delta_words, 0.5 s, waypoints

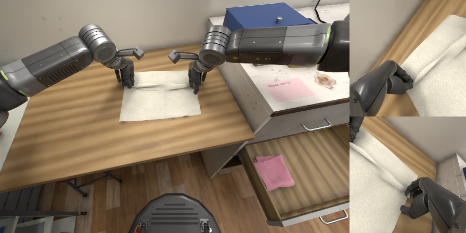R 76 430 417, 2 98 -17, -13 17 98, 34, tips 15 22 124, 21 71 126, 4 71 126, -13 72 122, -28 74 109. L -180 440 444, -2 98 -18, -10 -18 -98, 0, tips 15 -40 125, 22 -51 126, 4 -46 125, -13 -47 122, -28 -49 110. Base. Head 0 48. Camera 1259, 0 84 55, 100 0 0

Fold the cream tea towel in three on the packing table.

R right 8 up 2 tipaway 0 open 1t500500500i500501499m500499499r500500500l500499500 L down 3 near 1 tipaway 0t507454471i496529485m502511493r500500500l500500500 B500500500
